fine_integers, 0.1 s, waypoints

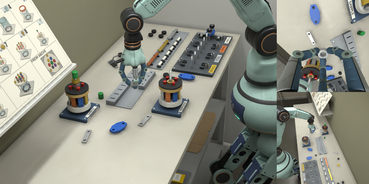R 479 14 145, 1 0 -100, 1 -100 0, 24, tips 0 -19 146, 18 10 146, -18 11 146. Base. Camera 636 1422 977, -10 -84 -52, -99 15 -4
47868,1425,14514,31401,124,136,2407,0,-1913,14616,1754,1027,14594,-1769,1066,14614,0,0,0

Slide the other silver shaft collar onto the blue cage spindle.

40857,478,18903,31340,104,253,987,0,-982,14214,558,334,14002,-432,348,13949,10,88,11
